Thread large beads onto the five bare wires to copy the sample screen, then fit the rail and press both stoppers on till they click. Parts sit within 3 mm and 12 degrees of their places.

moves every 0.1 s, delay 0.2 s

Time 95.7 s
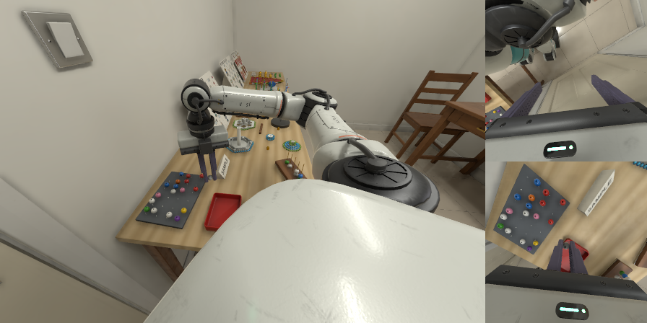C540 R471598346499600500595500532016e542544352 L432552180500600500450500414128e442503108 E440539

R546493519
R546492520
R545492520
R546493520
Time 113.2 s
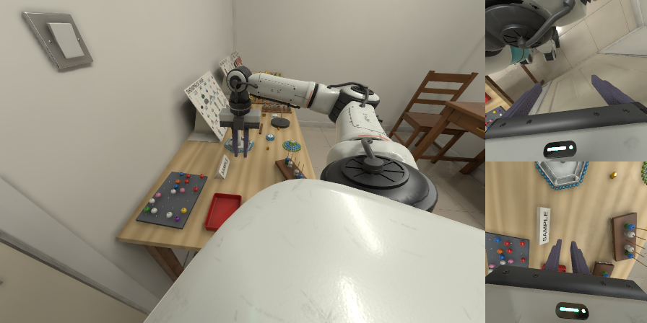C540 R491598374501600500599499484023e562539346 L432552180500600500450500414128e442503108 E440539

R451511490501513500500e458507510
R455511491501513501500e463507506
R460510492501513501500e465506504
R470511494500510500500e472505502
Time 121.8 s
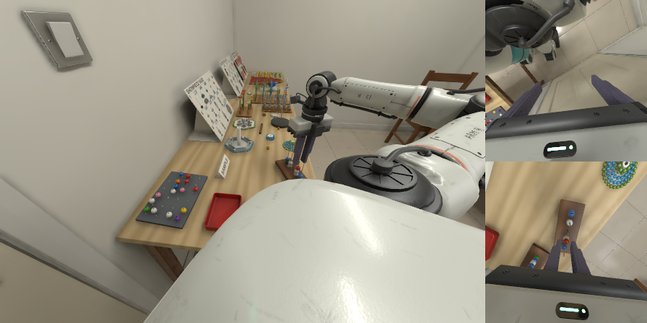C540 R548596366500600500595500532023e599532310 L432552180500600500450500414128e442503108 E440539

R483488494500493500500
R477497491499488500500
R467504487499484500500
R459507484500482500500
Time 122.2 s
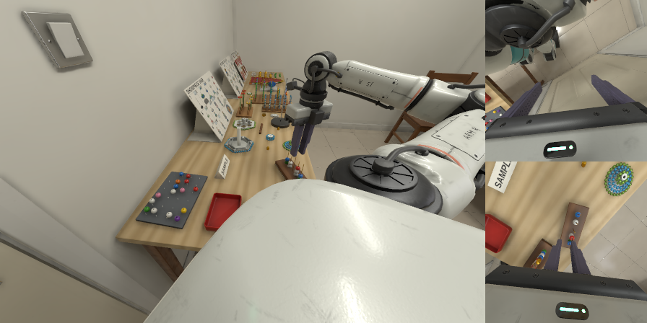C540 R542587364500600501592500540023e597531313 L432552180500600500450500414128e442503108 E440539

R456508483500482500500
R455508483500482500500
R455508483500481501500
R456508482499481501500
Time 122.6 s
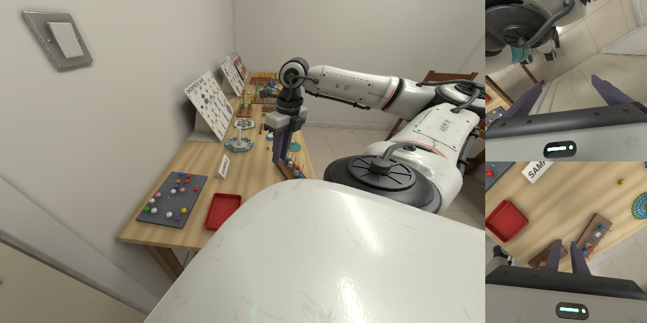C540 R524590357501600501578499563023e591532322 L432552180500600500450500414128e442503108 E440539

R456508482499481500500
R455508483500481500500
R455508483500482501500
R456508483500482501500
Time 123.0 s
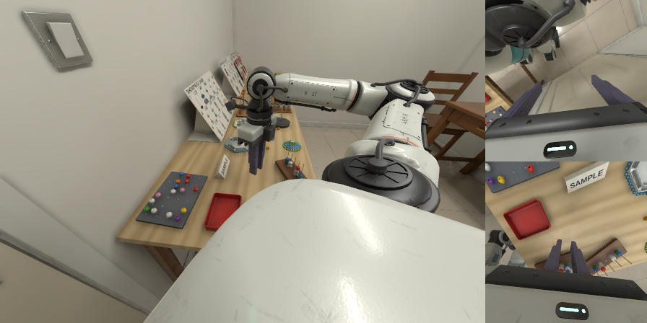C540 R504594349501600500556499583023e579534335 L432552180500600500450500414128e442503108 E440539

R456508483500482501500
R456508483500482501500
R455508483500481500500e452508517
R455508483500481500500e450508512
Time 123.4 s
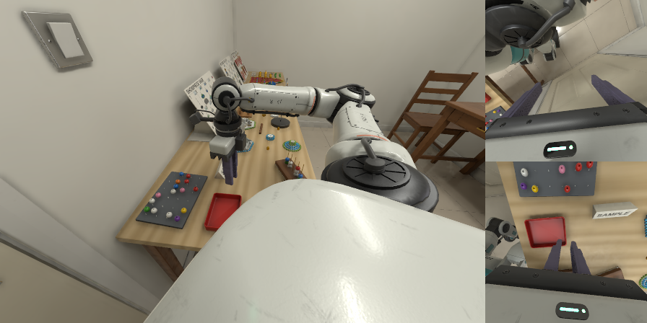C540 R484598341500600500530500595023e560539347 L432552180500600500450500414128e442503108 E440539

R455507483500482501500e452509508
R457509482499482501500
R456508483500481501500
R457508483500481501500
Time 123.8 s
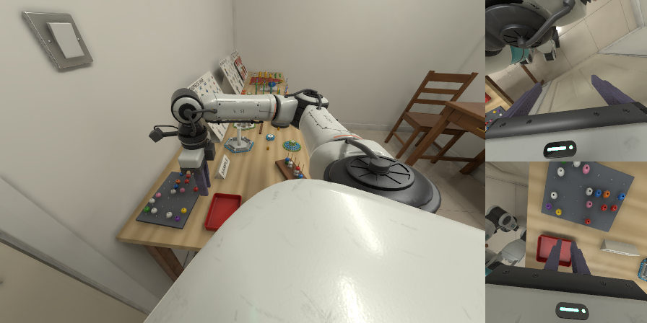C540 R463601333501600500502500600023e537544353 L432552180500600500450500414128e442503108 E440539

R462507485500482501500
R469507488500484501500
R477506491500487501500
R482507494500491501500
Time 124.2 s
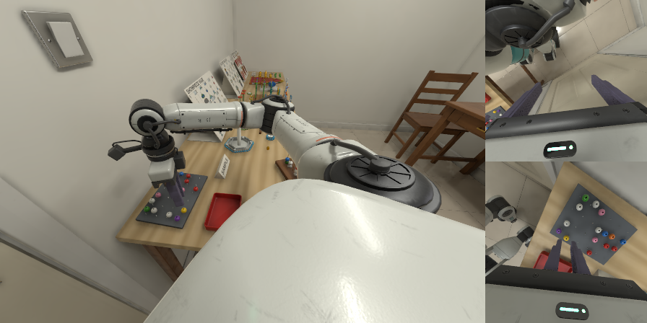C540 R446604326501600500473500596023e517547352 L432552180500600500450500414128e442503108 E440539

R484513495
R487518494
R492514497
R498508499
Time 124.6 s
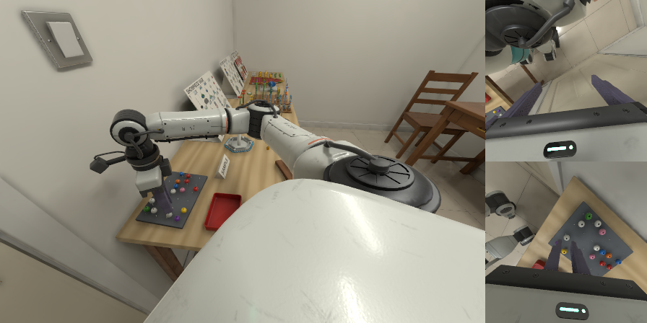C540 R437609323500600500463500593023e508549349 L432552180500600500450500414128e442503108 E440539

R500503500
hold
hold
hold
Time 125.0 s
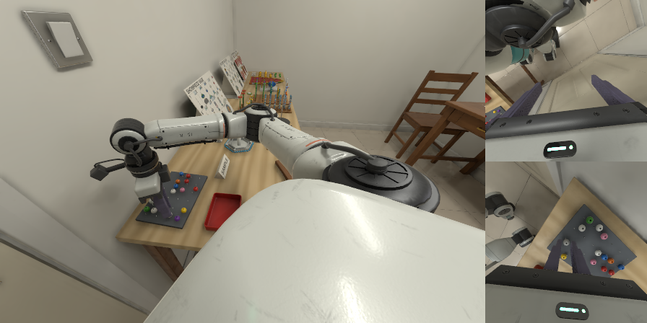C540 R436612323500600500463500593023e506551349 L432552180500600500450500414128e442503108 E440539

hold
R499503500
R498507500
R499510500
R500511500
R500510500
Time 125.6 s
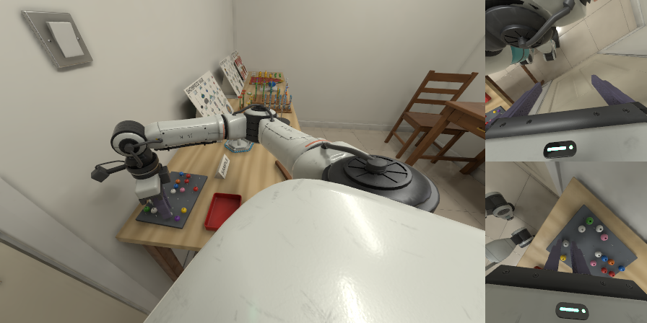C540 R436614323500600500463500593023e506552349 L432552180500600500450500414128e442503108 E440539

R500507500
R500503500
R500501500
R500500500500500500491
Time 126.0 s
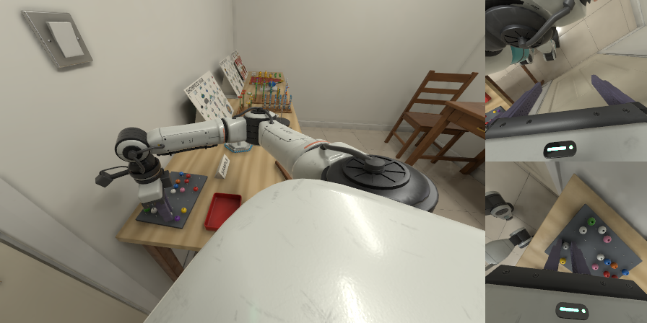C540 R436618323500600500463500593023e507553348 L432552180500600500450500414128e442503108 E440539

hold
hold
hold
hold
hold
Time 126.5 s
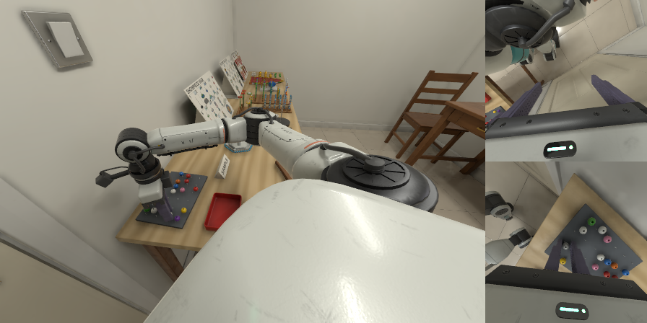C540 R436618323500600500463500593017e507553348 L432552180500600500450500414128e442503108 E440539

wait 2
R500492500
R500483500
R504472501
R509465502
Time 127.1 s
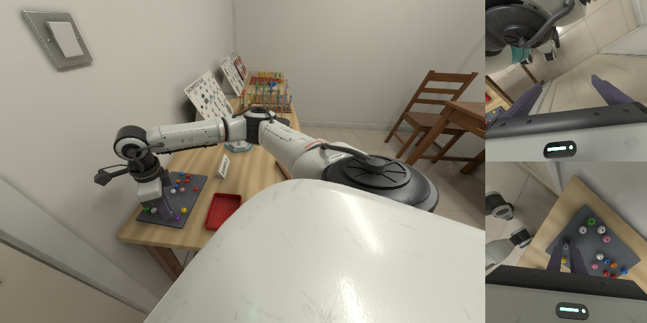C540 R436616323500600500463500593017e506553348 L432552180500600500450500414128e442503108 E440539

R512471504500501500500
R515483505500504499500
R520489507500510499500
R526491509500515500500
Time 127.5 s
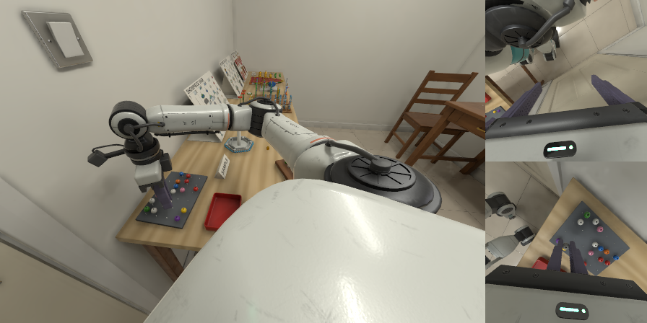C540 R440603324499600500464500593017e509548350 L432552180500600500450500414128e442503108 E440539

R535492511500517500500
R541493513500518499500
R544493513500518499500
R544493513500518499500
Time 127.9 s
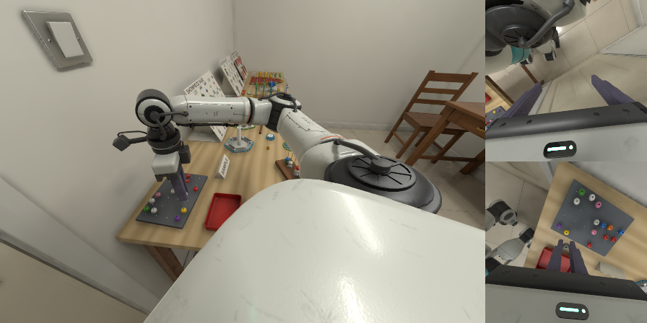C540 R453599328499600500487499599017e521546352 L432552180500600500450500414128e442503108 E440539

R544494514499518499500
R544493514499518500500
R544493514500517499500
R543493514500517499500
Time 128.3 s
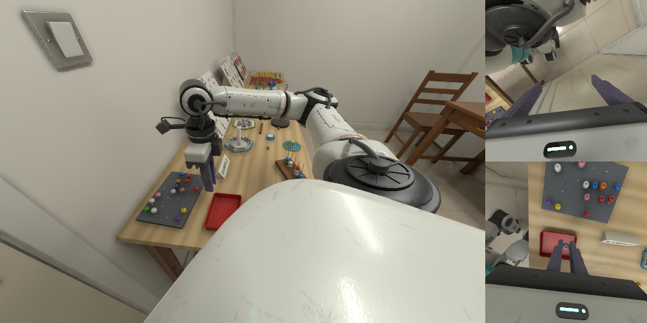C540 R473596335499600500515500599017e542543352 L432552180500600500450500414128e442503108 E440539

R543493514500518499500
R544493514500518499500
R544493514500518499500
R544494514500518500500e540494471
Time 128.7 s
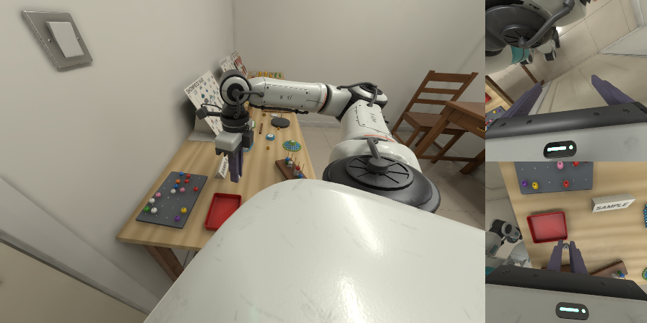C540 R493593341500600500542500591017e565538345 L432552180500600500450500414128e442503108 E440539

R543494514500518500500e537496469
R543493514500517499500
R544493514500517499500
R544493514500518500500
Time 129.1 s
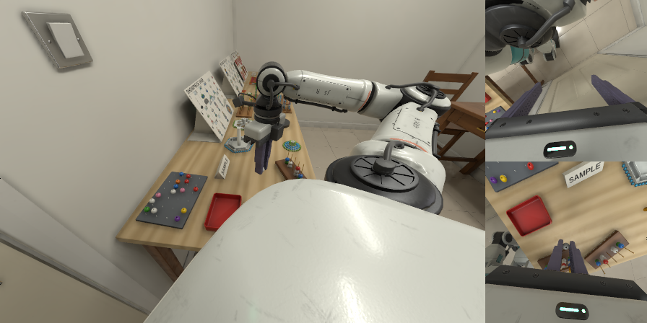C540 R512590347499600500565500576017e583535331 L432552180500600500450500414128e442503108 E440539

R544493514500518499500
R542493514500518499500
R537495512500517499500
R531496510500516499500e509488480
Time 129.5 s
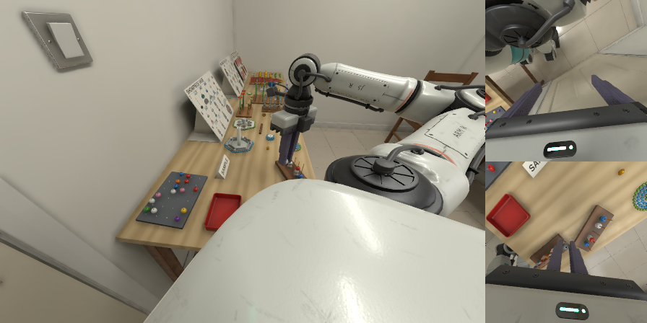C540 R532587353500600500584500555017e595532317 L432552180500600500450500414128e442503108 E440539

R523498508500513499500
R517500506500509500500
R516506505500505500500
R515511504
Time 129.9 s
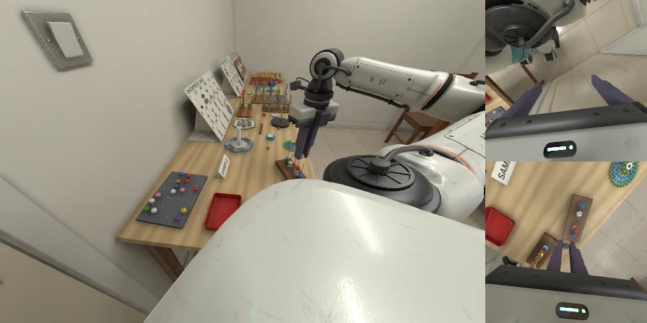C540 R545585357500600500594500535017e599528308 L432552180500600500450500414128e442503108 E440539

R509510503
R503506502
hold
hold
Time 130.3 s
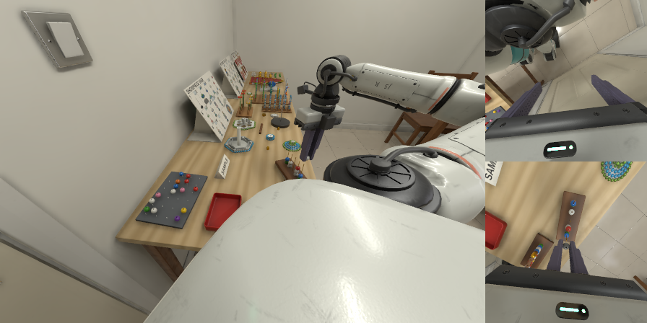C540 R550589359500600500595500532017e601529304 L432552180500600500450500414128e442503108 E440539

hold
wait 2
R499506501
R499511503
R499512503
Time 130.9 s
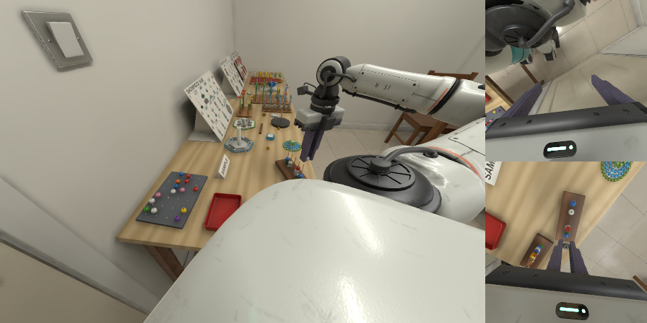C540 R550590359500600500595500533017e601529304 L432552180500600500450500414128e442503108 E440539

R500511501
R500512500
R500515500501500500500
R500521500e501504499
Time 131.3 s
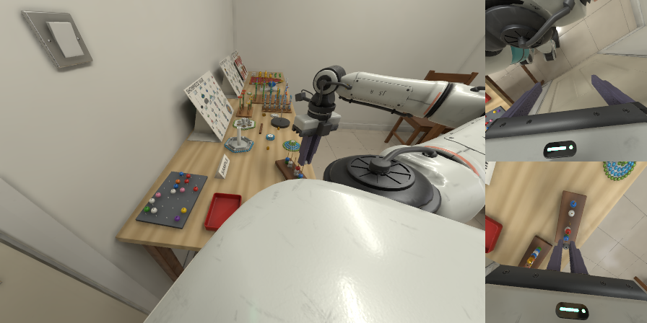C540 R550595360500600500595500533017e601529305 L432552180500600500450500414128e442503108 E440539

R500525500e501506500
R500521500
R500513500
R500506500
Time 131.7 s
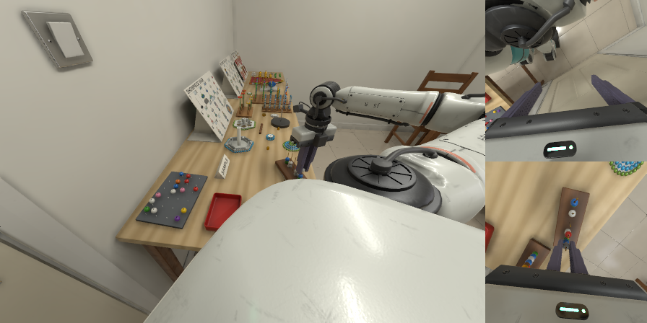C540 R549605360500600500595500533017e601530305 L432552180500600500450500414128e442503108 E440539

hold
hold
hold
R500500500500500500507
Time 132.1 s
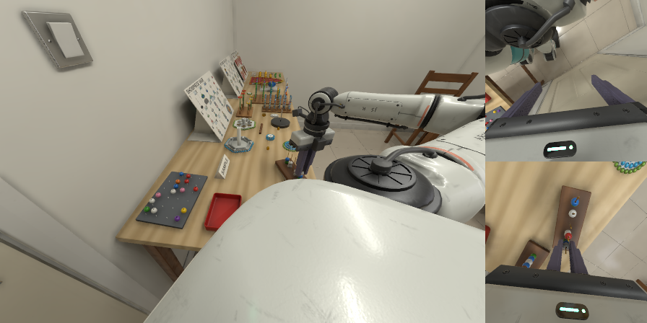C540 R549607360500600500595500533017e601531305 L432552180500600500450500414128e442503108 E440539

hold
hold
hold
hold
hold
